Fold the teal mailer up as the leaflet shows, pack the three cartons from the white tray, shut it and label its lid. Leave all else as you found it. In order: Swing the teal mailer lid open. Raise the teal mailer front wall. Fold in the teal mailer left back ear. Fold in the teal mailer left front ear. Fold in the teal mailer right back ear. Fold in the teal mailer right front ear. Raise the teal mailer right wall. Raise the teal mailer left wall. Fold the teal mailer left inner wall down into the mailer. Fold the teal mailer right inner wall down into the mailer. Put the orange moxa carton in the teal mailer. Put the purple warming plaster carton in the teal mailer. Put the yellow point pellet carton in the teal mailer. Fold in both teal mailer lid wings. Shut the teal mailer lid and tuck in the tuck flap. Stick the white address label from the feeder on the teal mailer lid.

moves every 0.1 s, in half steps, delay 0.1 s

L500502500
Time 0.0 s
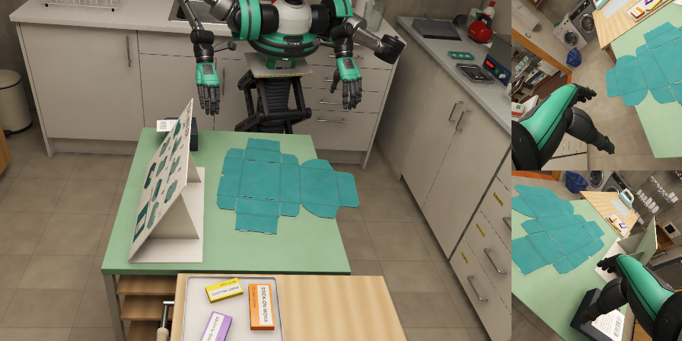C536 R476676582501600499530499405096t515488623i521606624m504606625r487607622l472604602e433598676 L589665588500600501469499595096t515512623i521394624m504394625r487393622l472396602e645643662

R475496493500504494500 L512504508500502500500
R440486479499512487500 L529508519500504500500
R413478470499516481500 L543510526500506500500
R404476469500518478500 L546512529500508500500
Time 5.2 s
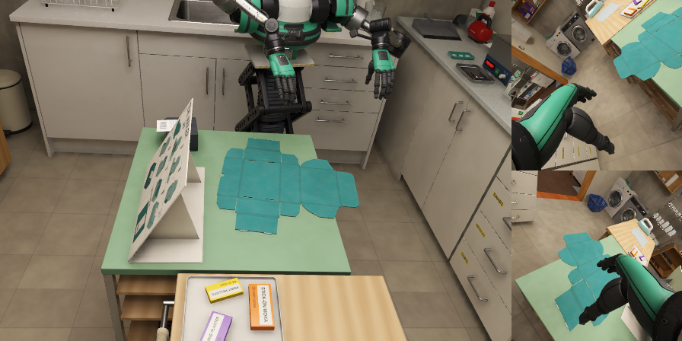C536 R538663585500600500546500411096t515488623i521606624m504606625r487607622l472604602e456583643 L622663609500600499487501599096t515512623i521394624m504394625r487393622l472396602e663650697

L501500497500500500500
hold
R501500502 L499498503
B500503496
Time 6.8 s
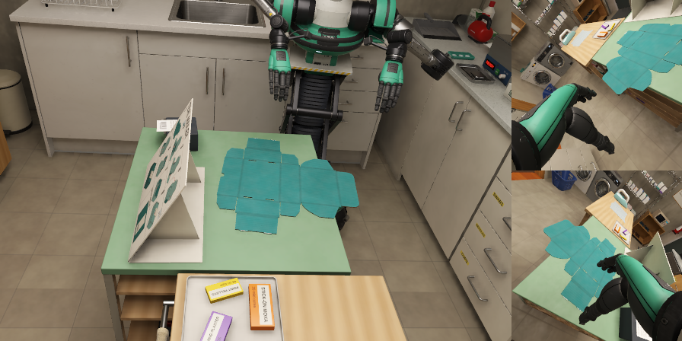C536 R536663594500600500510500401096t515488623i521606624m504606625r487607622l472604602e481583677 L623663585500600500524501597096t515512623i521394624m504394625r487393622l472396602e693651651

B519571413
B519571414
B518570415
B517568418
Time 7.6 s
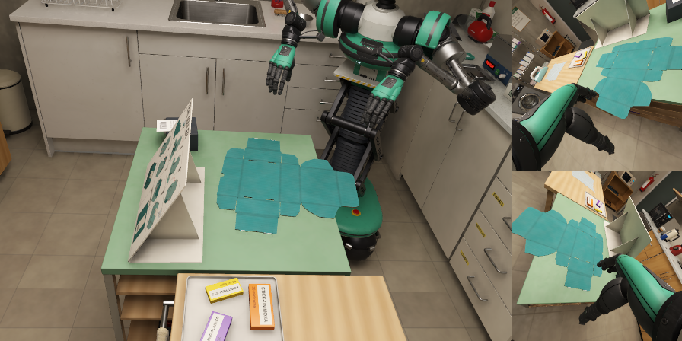C536 R538663605500600500461500408096t515488623i521606624m504606625r487607622l472604602e527583704 L610663556500600500568500574096t515512623i521394624m504394625r487393622l472396602e704651584

B510544447
B508537456
B506530464
B505522474
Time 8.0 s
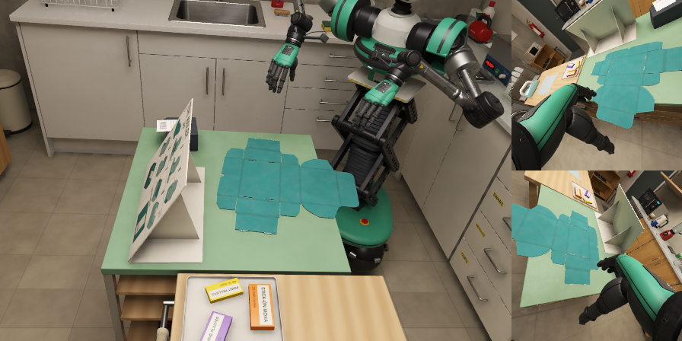C536 R540663607500600500449500414096t515488623i521606624m504606625r487607622l472604602e544583707 L604663548500600500578500563096t515512623i521394624m504394625r487393622l472396602e700651562

B503514484
B501506493
B502505495
B504510491
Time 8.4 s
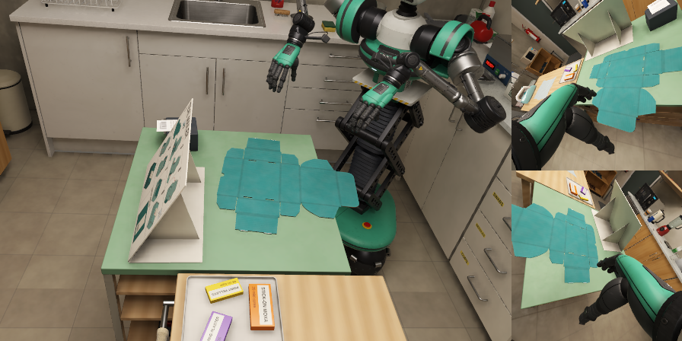C536 R540663608500600500445500416096t515488623i521606624m504606625r487607622l472604602e550583708 L602663546500600500580500560096t515512623i521394624m504394625r487393622l472396602e699651554

B507518484
B510525477
B514532470
B517538464
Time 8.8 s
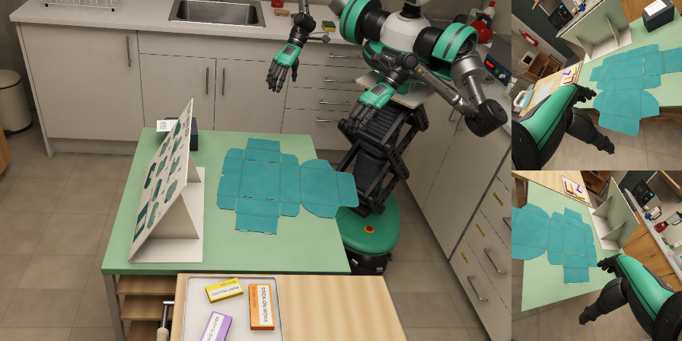C536 R541663607500600499441500419096t515488623i521606624m504606625r487607622l472604602e555583706 L599663542500600500583501555096t515512623i521394624m504394625r487393622l472396602e697651546

B520544458
B523550453
B525555448
B527559444
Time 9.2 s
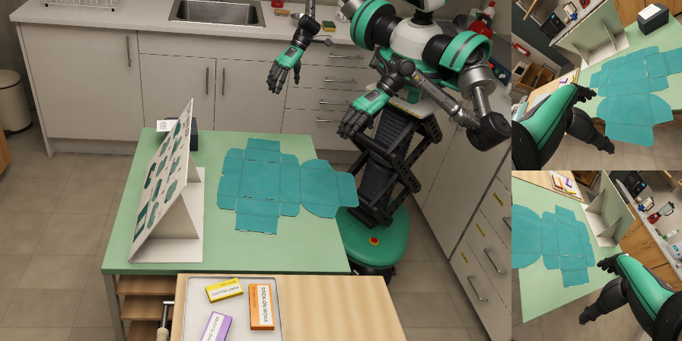C536 R541663603500600499431500427096t515488623i521606624m504606625r487607622l472604602e567583700 L592663531500600500589500545096t515512623i521394624m504394625r487393622l472396602e689651525

B529562440
B531565438
B531567436
B532569435
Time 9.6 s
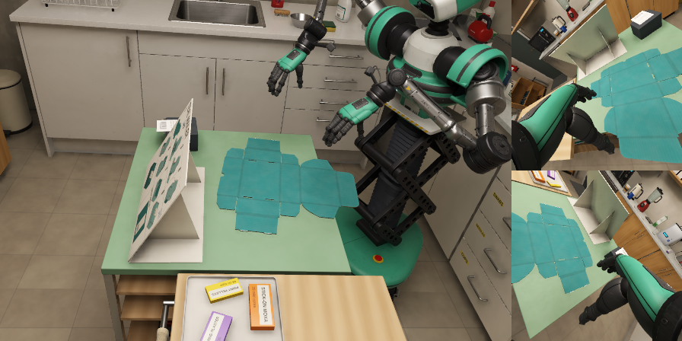C536 R542663597500600499420500440096t515488623i521606624m504606625r487607622l472604602e583583688 L579663518500600500596501529096t515512623i521394624m504394625r487393622l472396602e675651495

B532569434
B533569435
B532567436
B531566438
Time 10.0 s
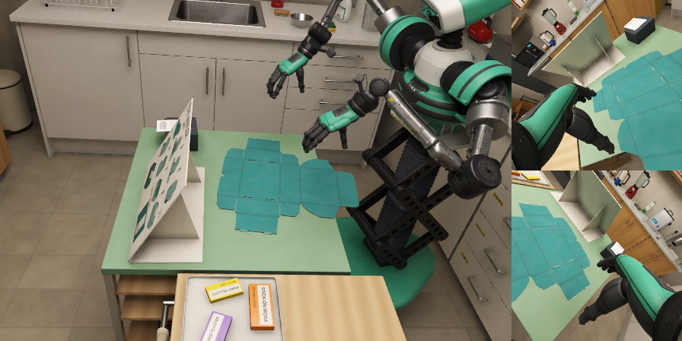C536 R541663590500600500410500456096t515488623i521606624m504606625r487607622l472604602e599583672 L563663505499600500599501511096t515512623i521394624m504394625r487393622l472396602e653651466

B529563440
B527559443
B525555447
B523550452
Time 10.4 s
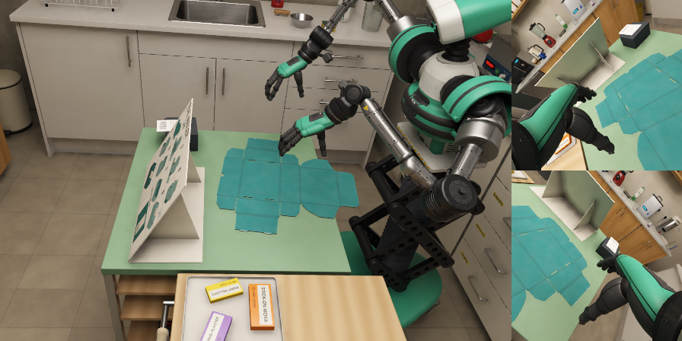C536 R539663584500600500404500472096t515488623i521606624m504606625r487607622l472604602e610583655 L547663497500600500600500494096t515512623i521394624m504394625r487393622l472396602e628651443

B520545458
L499502503 B517539464
B514533469
B511526475
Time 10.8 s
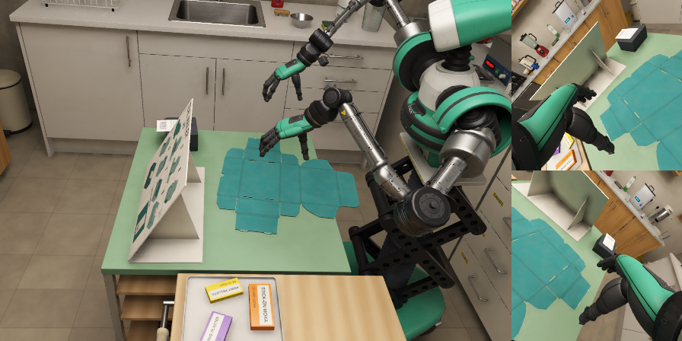C536 R537663580500600500401500483096t515488623i521606624m504606625r487607622l472604602e617583642 L534663493500600500598500482096t515512623i521394624m504394625r487393622l472396602e608651429

B508519482
B505512490
hold
hold
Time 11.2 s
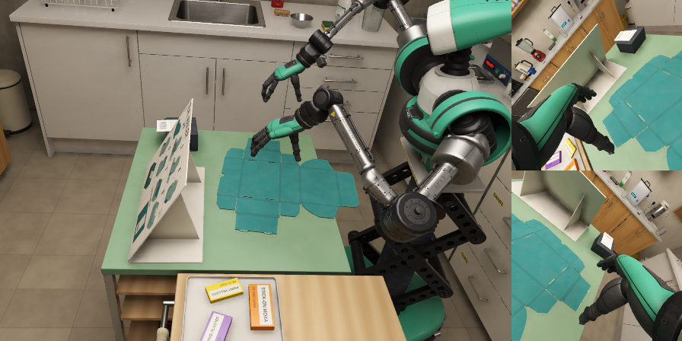C536 R536663579500600500401500488096t515488623i521606624m504606625r487607622l472604602e619583636 L529663492500600500597500478096t515512623i521394624m504394625r487393622l472396602e598651424

hold
hold
hold
hold
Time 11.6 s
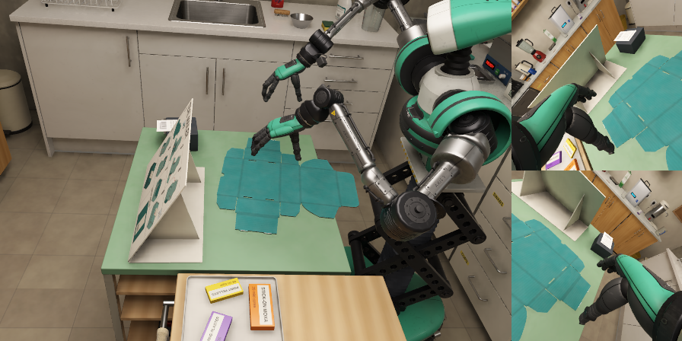C536 R537663579500600500401500488096t515488623i521606624m504606625r487607622l472604602e619583636 L530663492500600500597500478096t515512623i521394624m504394625r487393622l472396602e598651423

Lt509495502i500496498m500499500
Lt540471500i502488494m500489498r500496499l500499500
Lt558440485i504472483m500473493r498485494l497496497
Lt546417465i505465474m500466486r497477489l493489491
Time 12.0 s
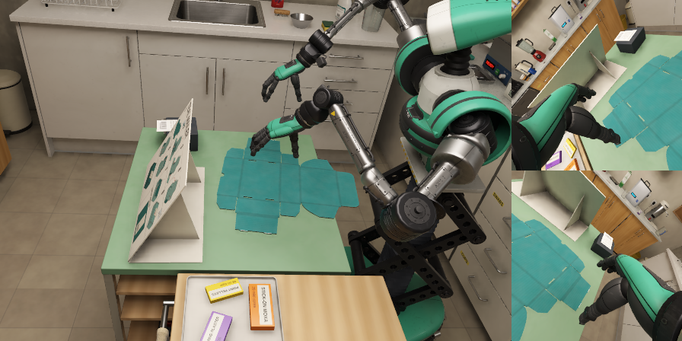C536 R536663579500600500401500488096t515488623i521606624m504606625r487607622l472604602e619583636 L530663492500600500598500478096t531504625i521392623m504390625r487392621l472396602e598651423

Lt504415453i504472477m500473485r496474484l490483485
Lt481442466i502487487m500485489l491486487
Lt484474483m500491492l494490490
Lt490493498i501500500m501499498l498497496
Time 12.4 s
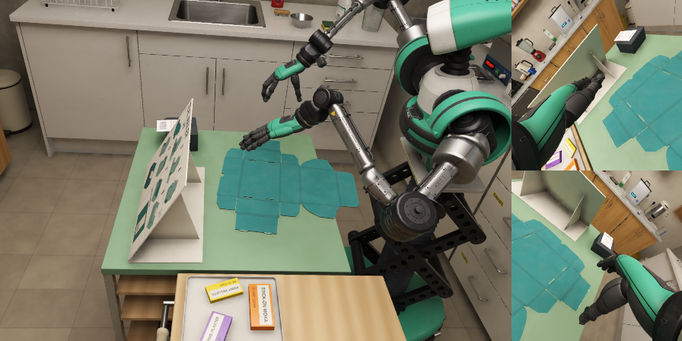C536 R536663579500600500401500488096t515488623i521606624m504606625r487607622l472604602e619583636 L530663492500600500598500478034t568406580i526359600m504354609r483363606l463383592e598651423

Lt494504507i502505505m501534518r500514510l499500500
Lt490511514i503515513m501589509r503561516l504533517
Lt483518515i502520515m501601464r506596485l513572506
Lt478515510i502517511m501565442r506579444l516577470
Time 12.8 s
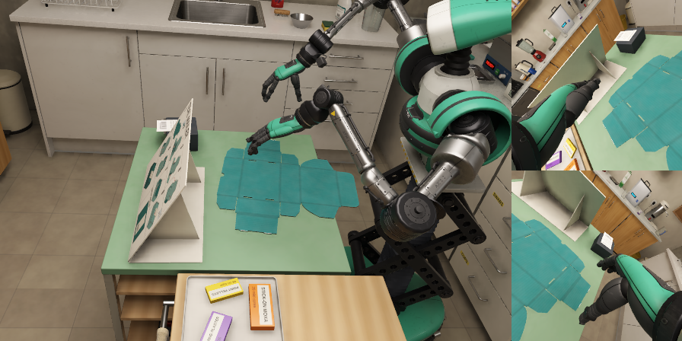C536 R536663579500600500401500488096t515488623i521606624m504606625r487607622l472604602e619583636 L530663492500600500597500478000t552407587i529371612m505419623r485405621l464400602e598651423

Lt483509503i501511505m500520457l508547452
Lt493506501i500504501m500502486l506512466
Lt499503500i500501500m500500493
Lt500503501i500499499r500498495l502499495
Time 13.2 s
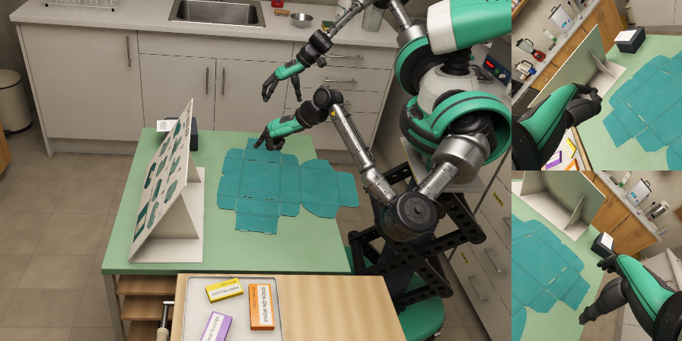C536 R536663579500600500401500488096t515488623i521606624m504606625r487607622l472604602e619583636 L530663492500600500598500478000t533420594i529390623m505461569r490464562l477464559e598651423

Rt509505502i500504498m500501500 Lr500498497l500498497
Rt540530500i501512494m500511498r500505499l500501500 Li500497498r500500498l500498497
Rt558560485i504528483m500526493r498515494l497504497 Li500497498r500500499l500499499
Rt546583464i505535474m500534486r497523488l493512491
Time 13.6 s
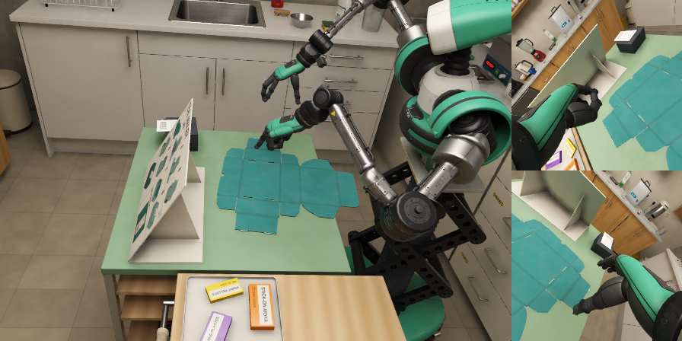C536 R536663579500600500401500488093t543505625i521611622m504614624r487610621l472604602e619583636 L530663492500600500597500478000t533422595i528393624m505460564r490463559l478462555e598651423

Rt504585453i505528477m500527485r496525484l490517485
Rt482558465i502513487m501516488l492513488
Rt479529482m501509491r498512490l495506493
Rt490509495i500503496m500506494r499509492l497503496
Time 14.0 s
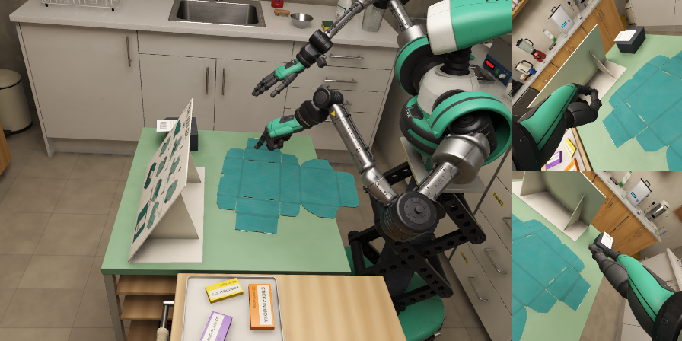C536 R536663579500600500401500488031t564599577i526641600m504647608r483638605l462619591e619583636 L530663492500600500598500478000t533422595i528393624m505460564r490462558l478462555e598651423

Rt494502500i501503496l498503496
R525514507498490501500t497501500m500502499l499504495 L489518511499510498500
R558530520497474503500m500502499r500501498l499504495 L476542527499524498500
R579542526494464507500m500501499r500501498 L466558539497534497500
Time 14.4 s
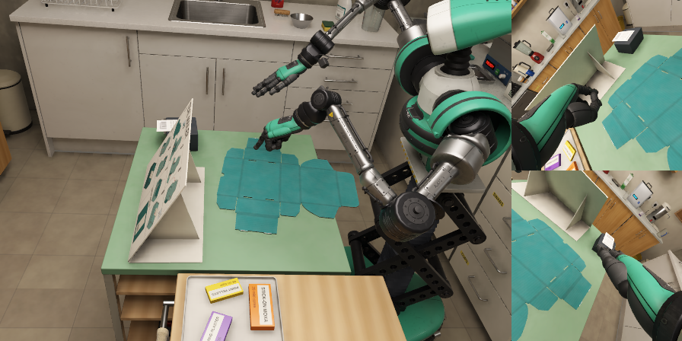C536 R540665580500600499401499483028t555604575i527641600m504653603r482645597l461620589e620584637 L528665493501600500596499473000t533422595i528393624m505460564r490462558l478462555e598651424

R584544527494462507500 L465562542497536497500
R574542522495468504500r500501498 L465556537497532499500
R561536517496472501500 L470548532499528498500
R551532514496474501500e563566529 L472542526499526498500
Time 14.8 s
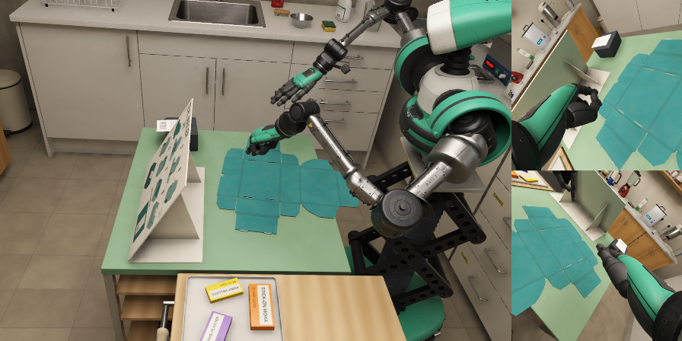C536 R555673585495600495409494459028t555604574i527641600m504653602r483643600l461620589e636600652 L521677501502600498587497451000t533422595i528393624m505460564r490462558l478462555e594655430

R556536512496470501500e557506508 L469546530499526498500
R565542517495466504500e551452488 L465554537497530499500
R570546524495466504500e551452486 L461560542497534499500
R568546525495466504500 L458560545497536499500
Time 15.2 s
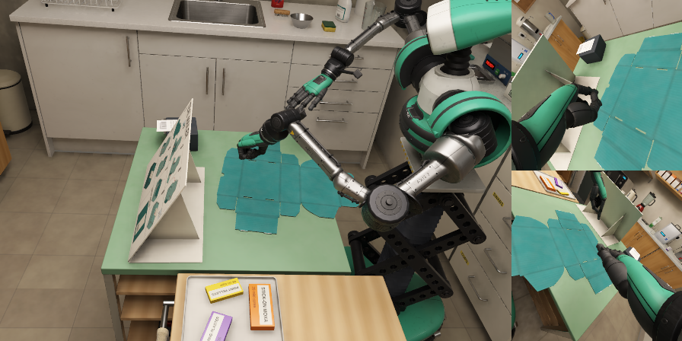C536 R565680586495599491419490442028t555604574i527641600m504653602r483642601l461620589e648603654 L516685506504600496578494437000t533422595i528393624m505460564r490462558l478462555e590657437

R566548521495464504500 L456562546499536498500
R566550519494462502500 L458562545497536499500
R564550515494462502500 L465568536497528499500
R563548512493462505500 L477582524500518500500
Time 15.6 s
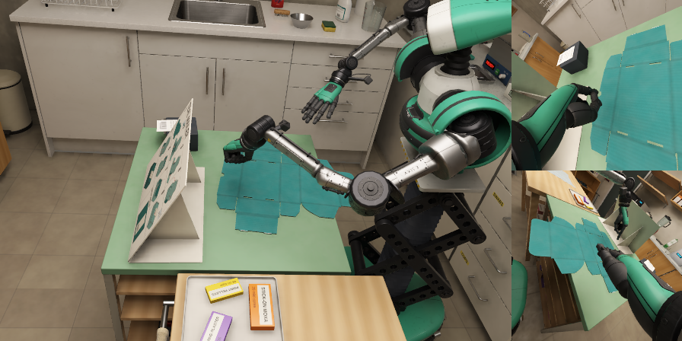C536 R580690591494599485439484422028t555604574i527641600m504653602r483642601l461620589e659605654 L506699516505600493556491418000t533422595i528393624m505460564r490462558l478462555e584658450

R562548510493462505500 L490578513
R561548508495460504500 L497554503
R561548506495460504500 L500534500
R559548502495462504500 L500530500
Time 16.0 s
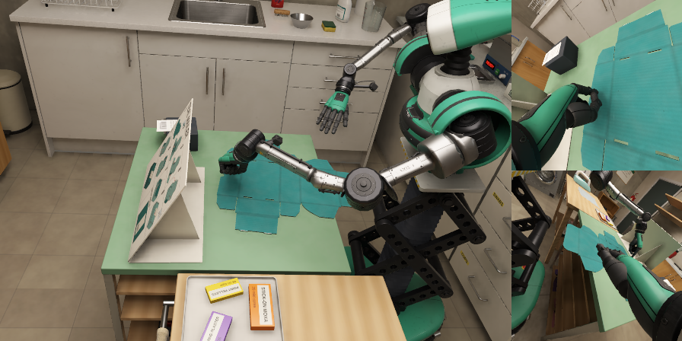C536 R593700592494598479463479410028t555604574i527641600m504653602r483642601l461620589e664610655 L504712519505600493552491415000t533422595i528393624m505460564r490462558l478462555e583661457

R552552501495464504500 L500524500
R542558498495464504500
R532574494495472504500 Li501497498
R522592489498486501500 Li501497498
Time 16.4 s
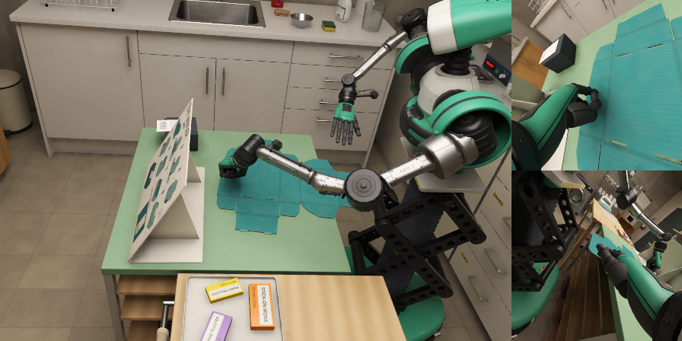C536 R603711592497597475488474404028t555604574i527641600m504653602r483642601l461620589e661615656 L504715519505600493552492415000t533422595i528393624m505460564r490462558l478462555e584662458

R513604484 Li501496497
R504606479 Li501496497
R497588456 Li501495496
R495558427
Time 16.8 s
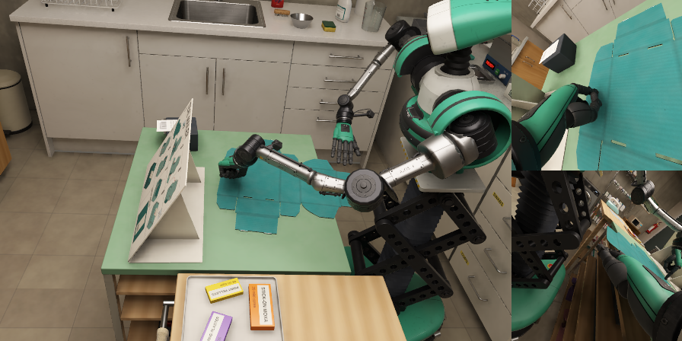C536 R605731588498597474491474404028t555604574i527641600m504653602r483642601l461620589e651628658 L504715519505600493552492415000t533422595i529393624m505460564r490462558l478462555e584662458

R494528403 Li500495495
R494508393 Li500497497
R495498416 Li500501501
R497496460
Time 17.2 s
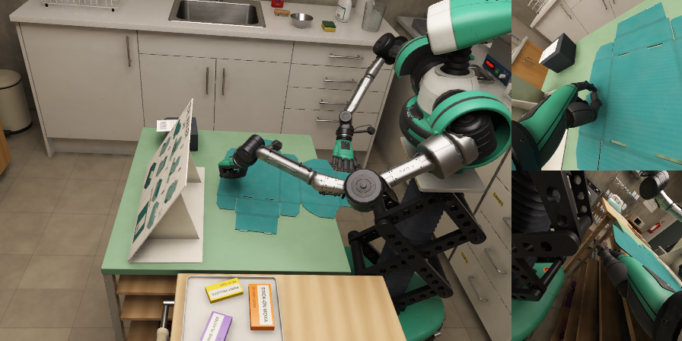C536 R604737569498597474491474404028t555604574i527641600m504653602r483642601l461620589e642641656 L504716519505600493552492415000t533422595i529388619m505460564r490462558l478462555e584662458

R499498492 Li500503502
Li500501501
hold
hold
hold
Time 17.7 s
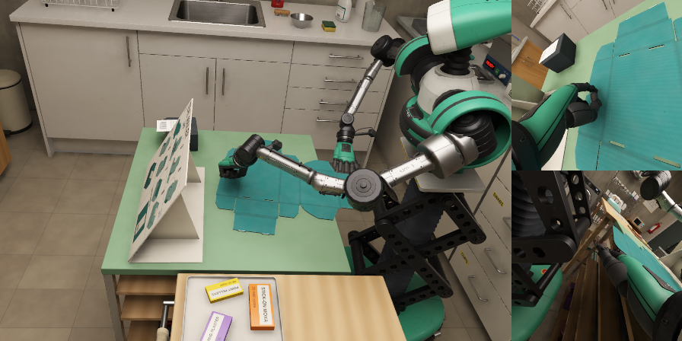C536 R603736566498597474491474404028t555604574i527641600m504653602r483642601l461620589e640643655 L504716519505600493552491415000t533422595i529390621m505460564r490462558l478462555e584662458

R500504500
hold
hold
hold
L500508500
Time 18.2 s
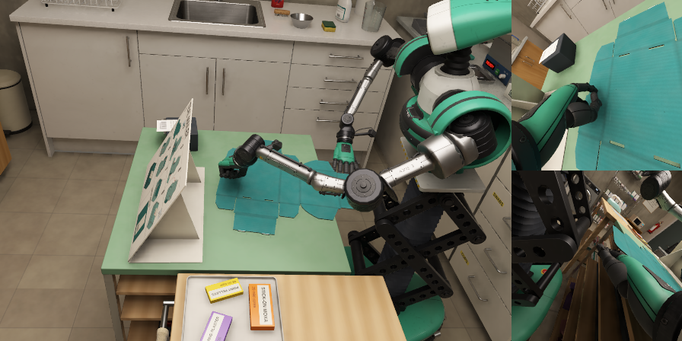C536 R603737566498597474491474404028t555604574i527641600m504653602r483642601l461620589e640643655 L504716519505600493552492415000t533422595i529390621m505460564r490462558l478462555e584662458

L500512500
hold
L502510499
L500510500497500499500
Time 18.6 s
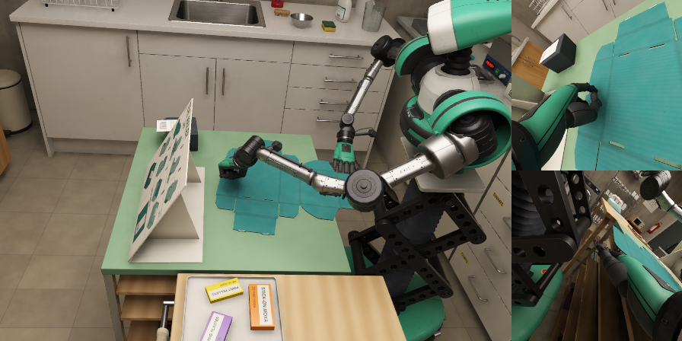C536 R603737566498597474491474404028t555604574i527641600m504653602r483642601l461620589e640643655 L504716519504600494552492415000t533422595i529390621m505460564r490462558l478462555e584663458

Li499501500
hold
R500494500 L502510499
R499458492 L502512495
R498418484 L503514492
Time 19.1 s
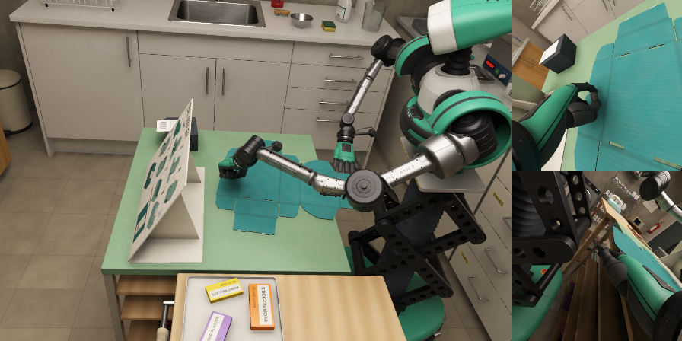C536 R604735566498597474491474404028t555604574i527641600m504653602r483642601l461620589e640643655 L504716519504600494552493415000t533422595i529390621m505460564r490462558l478462555e584663458

R494392485
R489388494
R478392500
R467398504 Li500503502
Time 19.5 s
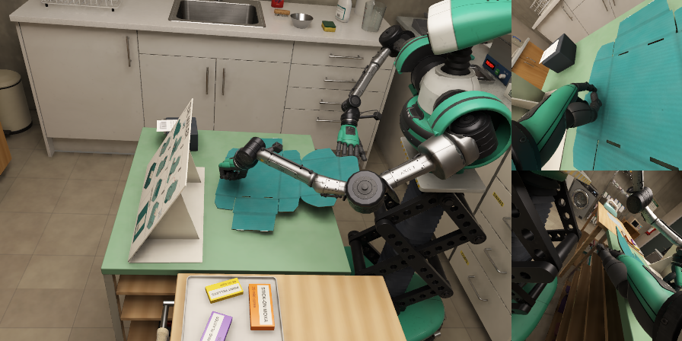C536 R603716564497597475491474404028t555604574i527641600m504653602r483642601l461620589e646633657 L504717518504600494552493415000t533422595i529387620m505460564r490462558l478462555e584663457

R454402508 Li500504502
R445402507l499503496 Li500505502
R444398505l499503495
R448396504l498503495 Li500506503
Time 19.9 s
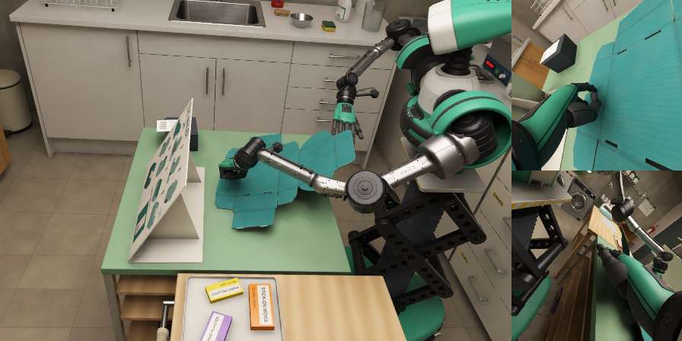C536 R593692565497597475491474404028t555604574i527641600m504653602r483642601l462620589e649627658 L504716518504600495552494415000t533422595i529388620m505460564r490462558l478462555e584663457

R451400500l498504494 Li500506503
R448404499 Li500507503
R438410501l498503494 Li500504502
R425416506l498503494
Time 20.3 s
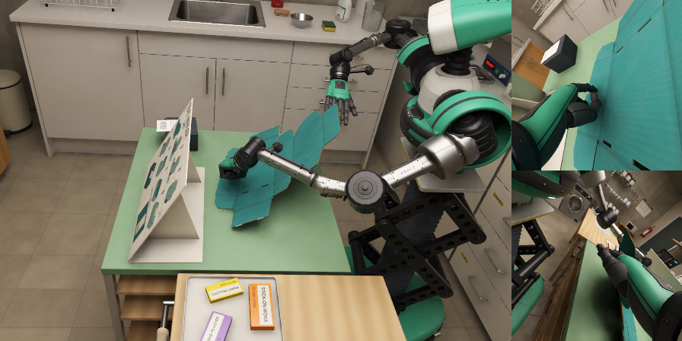C536 R583671565497597475491475404028t555604574i527641600m504653602r483642601l461621587e646626658 L504716518503600495552494415000t533422595i529388621m505460564r490462558l478462555e584663457

R417422507l499503494e429506490 Li500504501
R417432507l499503494 Li500506502
R446456504l499503493 Li500506501
R483490500l498503493
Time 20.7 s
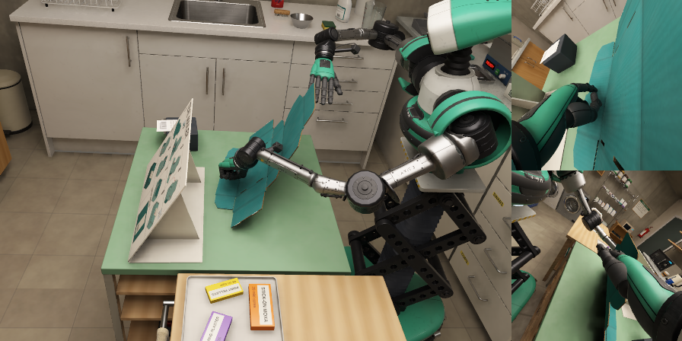C536 R568656567498597474491474404028t555604574i527641600m504653602r483642601l460623585e633628656 L504716518504600495552494415000t533422595i529388621m505460564r490462558l478462555e584663457

R529526497l499502494 Li499507502
R561554495l499502495 Li499508502
R575570494
R573576495l499500500 Li499508503
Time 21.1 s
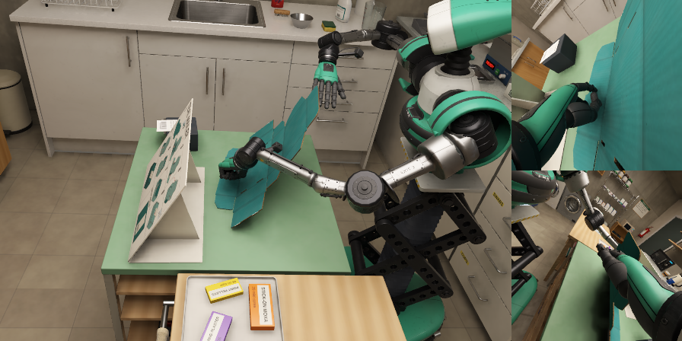C536 R573660566498597474491474404028t555604574i527641600m504653602r483642601l459626578e636628656 L504716518504600495552494415000t533422595i529389620m505460564r490462558l478462555e584663457

R564580494
R554584496l500499502 Li499509503
R545590499l500499503
R538596502l500499503
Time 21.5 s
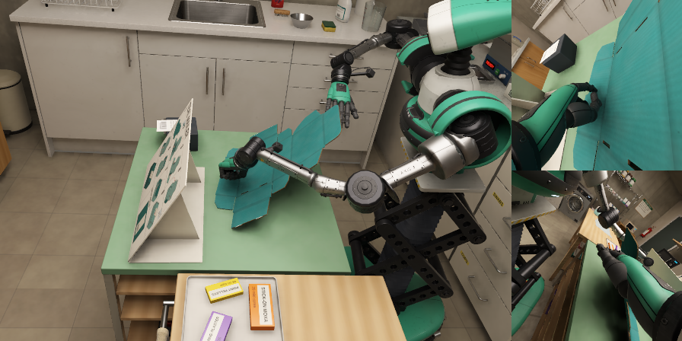C536 R587678565497597474491474404028t555604574i527641600m504653602r483642601l459626579e647626658 L504716519504600495552494415000t533422595i529389621m505460564r490462558l478462555e584663457

R539598500 Li500509503
R543596496l500499502 L501508493497502497500i500510504
R546584490496500501500l500499502 L497480486502512499500
R543570489492502501500 L490448476510524503500
